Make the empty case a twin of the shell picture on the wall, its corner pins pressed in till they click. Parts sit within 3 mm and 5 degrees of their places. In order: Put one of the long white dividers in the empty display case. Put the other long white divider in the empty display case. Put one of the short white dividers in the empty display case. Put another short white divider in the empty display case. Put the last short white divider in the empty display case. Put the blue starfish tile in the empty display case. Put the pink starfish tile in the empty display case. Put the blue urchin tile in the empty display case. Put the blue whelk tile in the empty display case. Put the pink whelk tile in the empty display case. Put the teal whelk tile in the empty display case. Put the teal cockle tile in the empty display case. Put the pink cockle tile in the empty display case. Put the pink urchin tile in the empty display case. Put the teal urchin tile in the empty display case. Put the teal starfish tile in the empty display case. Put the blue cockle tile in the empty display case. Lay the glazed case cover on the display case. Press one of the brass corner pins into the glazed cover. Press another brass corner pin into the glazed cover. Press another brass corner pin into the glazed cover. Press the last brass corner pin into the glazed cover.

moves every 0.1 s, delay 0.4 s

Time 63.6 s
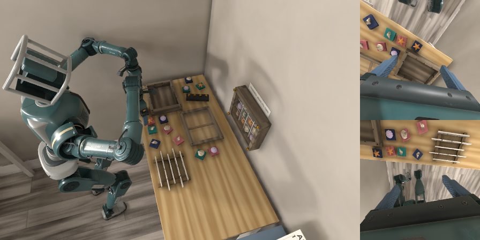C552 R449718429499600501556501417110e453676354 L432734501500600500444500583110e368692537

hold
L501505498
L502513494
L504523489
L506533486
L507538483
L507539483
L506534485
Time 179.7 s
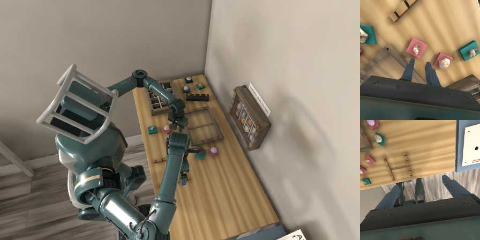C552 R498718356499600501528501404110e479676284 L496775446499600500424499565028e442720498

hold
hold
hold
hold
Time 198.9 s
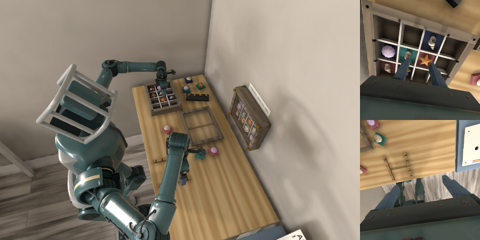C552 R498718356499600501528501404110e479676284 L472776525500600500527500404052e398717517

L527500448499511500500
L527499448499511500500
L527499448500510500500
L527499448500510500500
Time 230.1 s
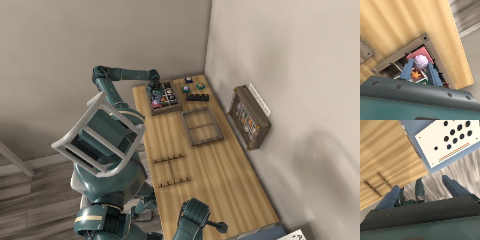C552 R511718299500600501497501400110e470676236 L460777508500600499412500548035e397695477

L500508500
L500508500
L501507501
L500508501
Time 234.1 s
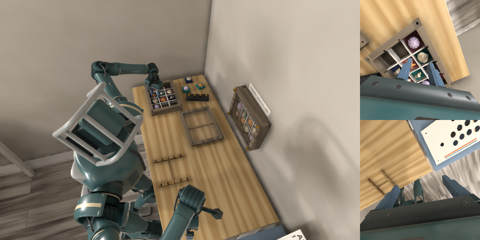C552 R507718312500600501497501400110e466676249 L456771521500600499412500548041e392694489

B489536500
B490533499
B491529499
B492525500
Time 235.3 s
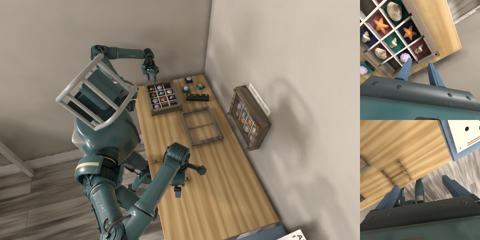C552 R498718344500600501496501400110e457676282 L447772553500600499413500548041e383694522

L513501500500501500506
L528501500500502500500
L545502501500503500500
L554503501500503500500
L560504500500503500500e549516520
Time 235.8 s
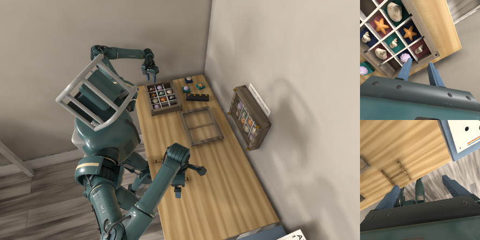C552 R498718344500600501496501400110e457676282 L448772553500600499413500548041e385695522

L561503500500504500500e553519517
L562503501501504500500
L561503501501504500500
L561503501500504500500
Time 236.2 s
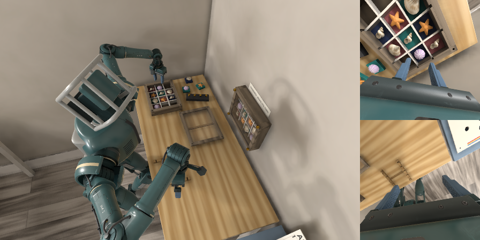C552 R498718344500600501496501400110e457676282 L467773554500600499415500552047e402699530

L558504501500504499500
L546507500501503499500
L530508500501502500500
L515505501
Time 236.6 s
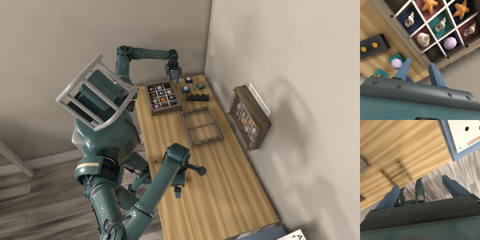C552 R498718344500600501496501400110e457676282 L495774554499600499418500557047e425706534

hold
hold
L499500500
hold
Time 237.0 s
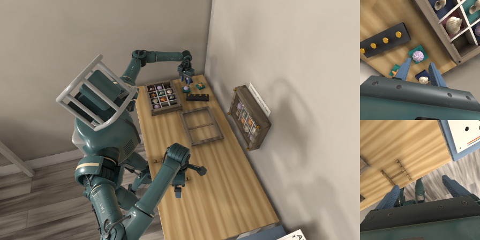C552 R498718344500600501496501400110e457676282 L509777554499600499420500560047e439711533

hold
hold
hold
hold
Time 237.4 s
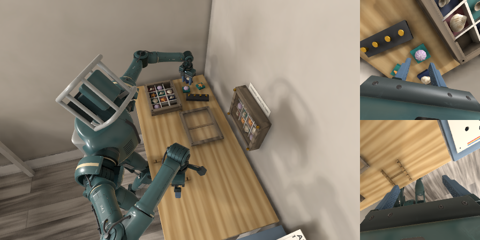C552 R498718344500600501496501400110e457676282 L509777554499600499420500560047e439711533

hold
L501500499
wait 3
L500509501
L499519501
L499526500
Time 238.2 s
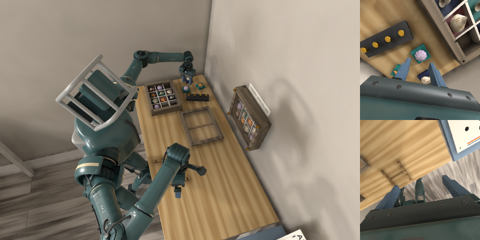C552 R498718344500600501496501400110e457676282 L510777554499600499420500560047e439711533

L500525500
L500520500
L500513500
L500506500500500499500
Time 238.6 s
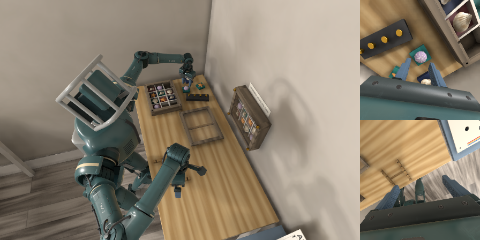C552 R498718344500600501496501400110e457676282 L510784554499600499420500560047e440712533

hold
hold
L500500500500500500479
hold
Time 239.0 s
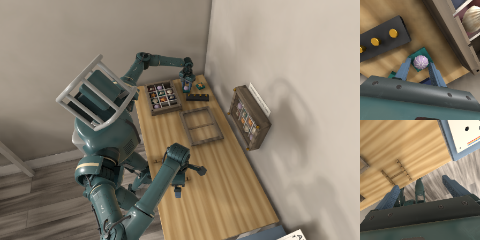C552 R498718344500600501496501400110e457676282 L510789554499600499420500560047e441714532

hold
hold
hold
hold
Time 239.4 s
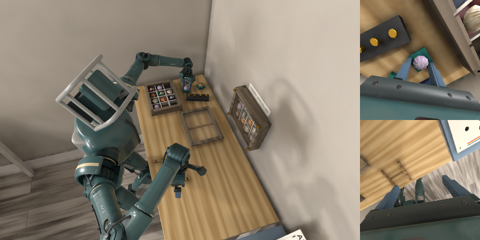C552 R498718344500600501496501400110e457676282 L510789554500600499420500560036e441714532

L500489500
L500476499
L499461498500497500500
L496455494500492500500
L491465485500480500500
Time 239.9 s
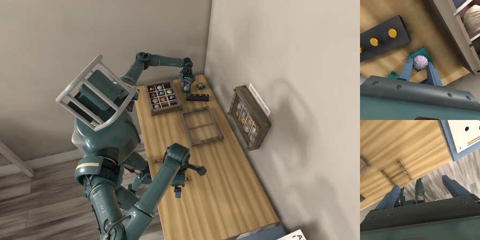C552 R498718344500600501496501400110e457676282 L510788554500600499420500560035e441713533

L485482476500470500500
L482495471500464501500
L482499470499463500500
L482500470499463500500
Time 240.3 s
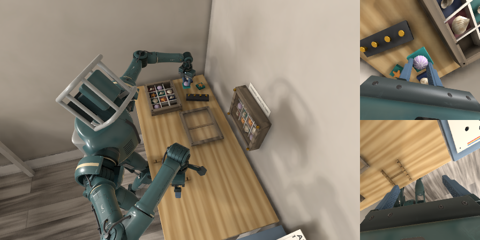C552 R498718344500600501496501400110e457676282 L509773553500600499415501553035e435709534

L482500471499463500500
L482501471499463500500e483497501
L482501470499463500500e483500501
L482500470500463500500e485498499
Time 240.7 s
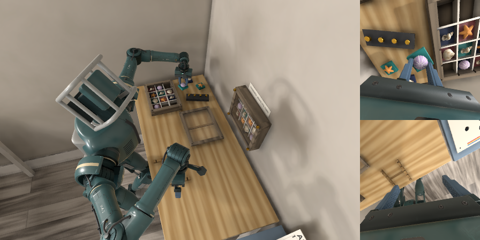C552 R498718344500600501496501400110e457676282 L502771541500600500400500505035e426706534

L482500471500463500500
L482502471499463500500
L484503473499466500500
L488507480499474500500
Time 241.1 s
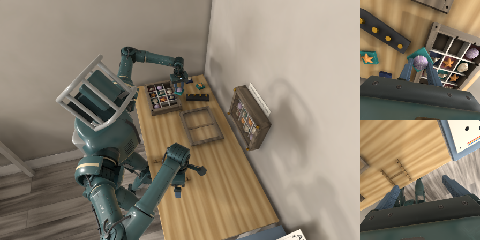C552 R498718344500600501496501400110e457676282 L493771527501600500414501449035e419705534

L492511488499484500500
L496509495500493500500
L499503498500498500500
hold
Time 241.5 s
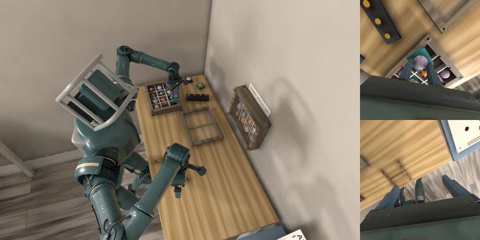C552 R498718344500600501496501400110e457676282 L487772516501600500446501416035e415703534

hold
hold
hold
hold
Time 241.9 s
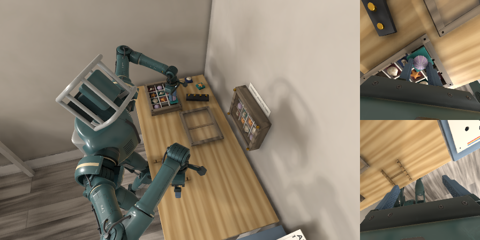C552 R498718344500600501496501400110e457676282 L486775515501600500452500412035e415703534

L500504501
L500508502
L499510501500500501500
L499509500
L501509499
L503509499
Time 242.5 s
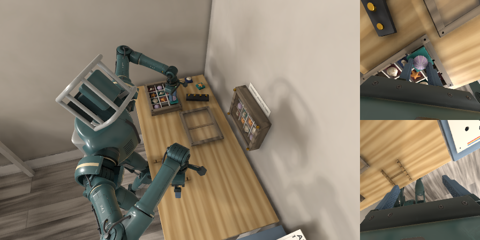C552 R498718344500600501496501400110e457676282 L486776515501600500452500412035e415703534

L502509499
L501508500
L500508501
L499508501
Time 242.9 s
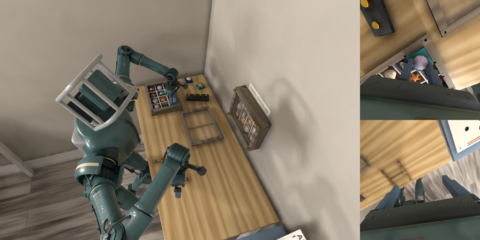C552 R498718344500600501496501400110e457676282 L486780515500600500452500412035e417704534

L499508500
L499508500
L500506500
L500504500
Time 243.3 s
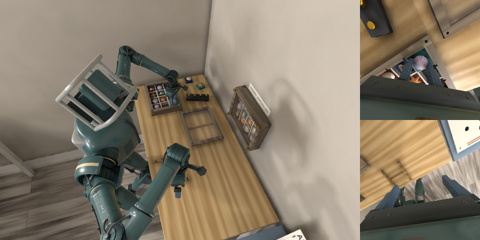C552 R498718344500600501496501400110e457676282 L486783515500600500452500412035e418704534

hold
hold
hold
L499500500500500500510
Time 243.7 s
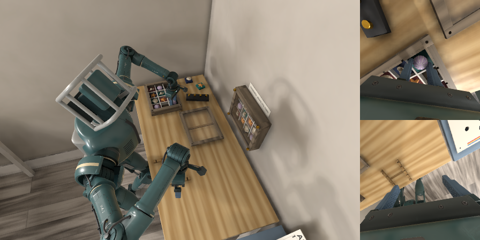C552 R498718344500600501496501400110e457676282 L486786515500600500452500412035e419704534

L499500501500500500506
hold
hold
hold
L500487500
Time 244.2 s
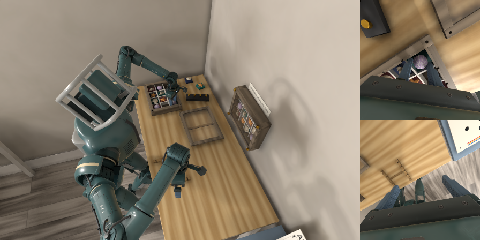C552 R498718344500600501496501400110e457676282 L486786515500600500452500412041e419704534

L503475503501503500482
L517474516502515499500
L532481530504528498500
L542489538505536499500
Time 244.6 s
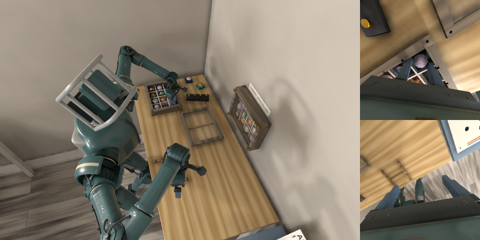C552 R498718344500600501496501400110e457676282 L486785516500600500452500412041e418704534

L544494540506539499500
L545497541507540500500
L545498542508540500500
L545498542508539501500
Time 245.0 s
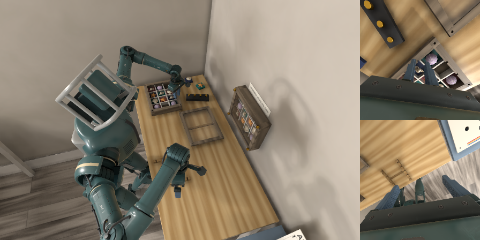C552 R498718344500600501496501400110e457676282 L499776528503600505421505439023e423705534

L545497542508539501500
L545497542509539502500e541508489
L543497540509538502500e543506486
L535500532508530502500e539503486
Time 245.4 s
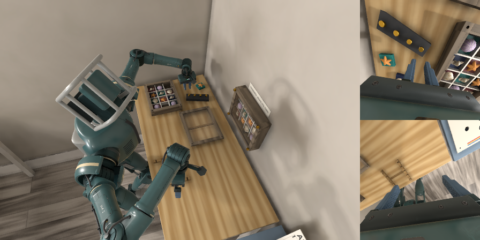C552 R498718344500600501496501400110e457676282 L515775543506599511402507484023e437710533

L523505522506520502500e529504488
L512504512504510501500
L504502505
hold
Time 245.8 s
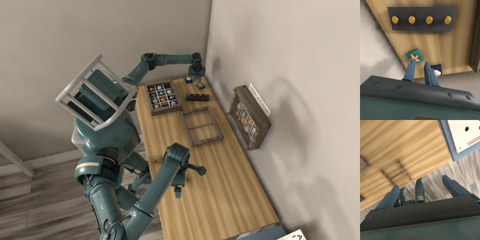C552 R498718344500600501496501400110e457676282 L532774560509598517407502538023e455713528

hold
hold
hold
hold
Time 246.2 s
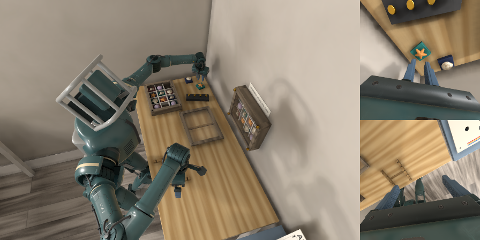C552 R498718344500600501496501400110e457676282 L534775562510598519410501543023e459714526

L501510502
L503520504500499500500
L504526506
L503526505
L502521504
L501514503
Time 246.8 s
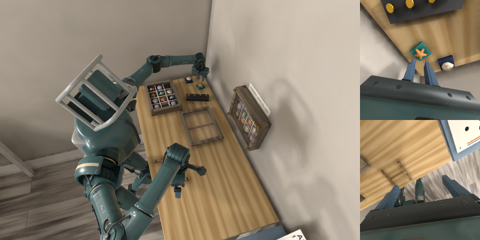C552 R498718344500600501496501400110e457676282 L535780563510598519409501542023e460715525

L501506501
hold
hold
L500500500500500500477
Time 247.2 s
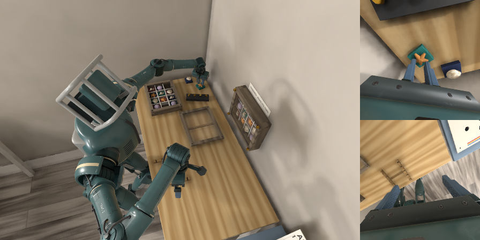C552 R498718344500600501496501400110e457676282 L536788564510598519409501542023e464719523

hold
hold
hold
hold
hold
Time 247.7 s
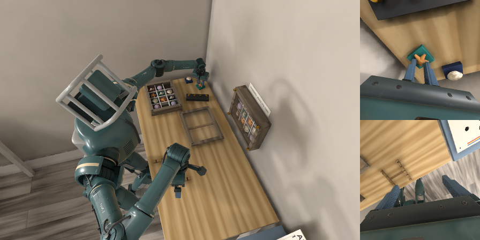C552 R498718344500600501496501400110e457676282 L536788564510598519409501542012e464719523

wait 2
L500490500
L500477499
L496461497500498500500
L489455494499495500500
L472465493498484500500
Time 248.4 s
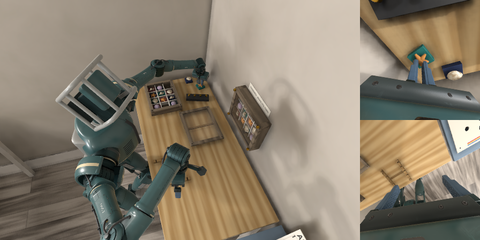C552 R498718344500600501496501400110e457676282 L536788564510598519409501542011e463719523

L456482494497472500500
L446494495497466500500
L443499496497464501500
L443501496497463501500
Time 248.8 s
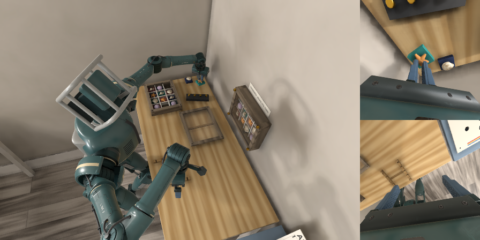C552 R498718344500600501496501400110e457676282 L533772563509598519407502537011e455713528

L443501496498463501500
L443501496500463501500
L443501496501463502500
L445501496502464502500
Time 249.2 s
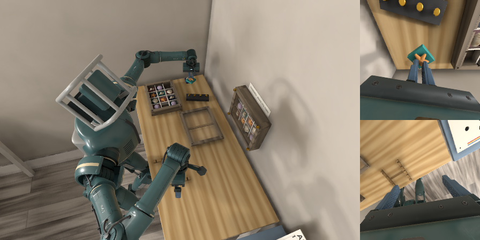C552 R498718344500600501496501400110e457676282 L511769560500598518401502490011e436709534

L448502496502466501500
L461507497502475501500e472495497
L476512498501485501500
L491510499500493501500
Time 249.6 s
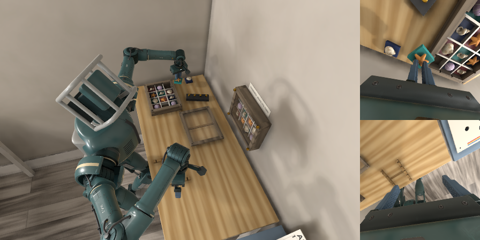C552 R498718344500600501496501400110e457676282 L488770558490598516419501442011e419705534

hold
L500500500
hold
hold
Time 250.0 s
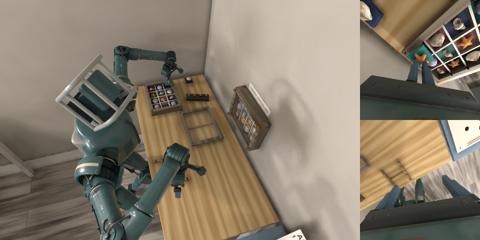C552 R498718344500600501496501400110e457676282 L474773557483598514442502419011e411703533

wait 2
L499503500
L499506501
L499508501
L500509500
L501510501
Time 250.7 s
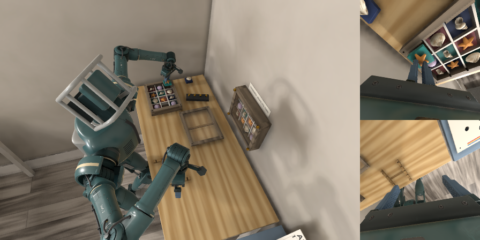C552 R498718344500600501496501400110e457676282 L473774557483598514442502419011e411703533

L501509502
L501508502
L500508500
L500510499
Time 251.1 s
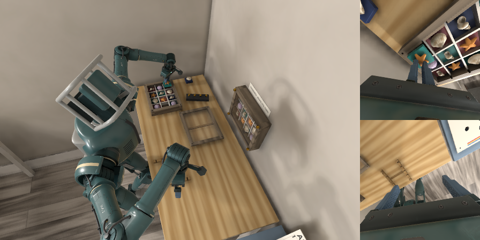C552 R498718344500600501496501400110e457676282 L473777557483598514442502419011e412703533

L500512499
L500512499
L500511500
L500508500
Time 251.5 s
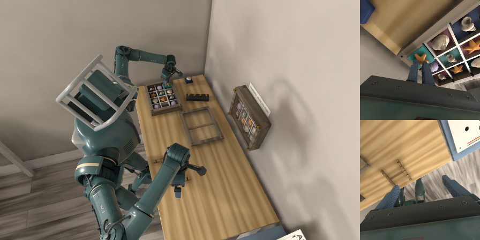C552 R498718344500600501496501400110e457676282 L473781558483598514442502419011e414703534

L500504500
hold
hold
L500500500500500500510
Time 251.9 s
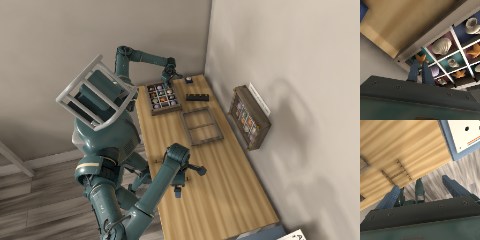C552 R498718344500600501496501400110e457676282 L474786558483598514442502419011e415704534

L500500500500500500506
hold
hold
hold
